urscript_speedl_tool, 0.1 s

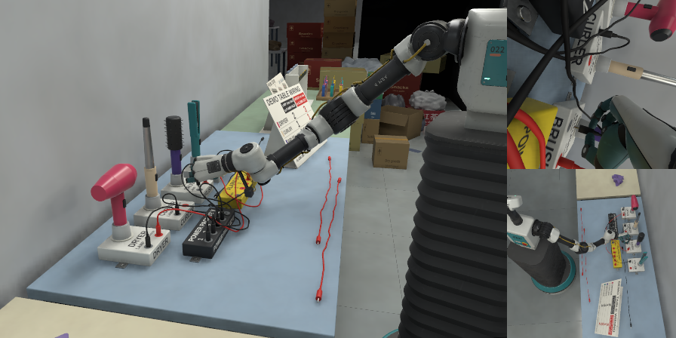R -186 505 1301, -49 46 74, -85 -3 -53, 1, tips 18 34 107, 20 56 108, 6 45 63, -10 43 56, -22 42 51. Base. Camera 1379, 0 34 94, 100 0 0

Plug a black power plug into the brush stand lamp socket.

speedl(in_tool([0.014, -0.003, -0.004, 0.00, 0.00, 0.00]), a=5)
rq_move(255)
set_thumb([0.000, 0.000, 0.000])
set_index([0.000, 0.000, 0.000])
set_middle([0.000, 0.000, 0.000])
set_ring([0.000, 0.000, 0.000])
set_little([0.000, 0.000, 0.000])
set_base([0.000, 0.000, 0.00])
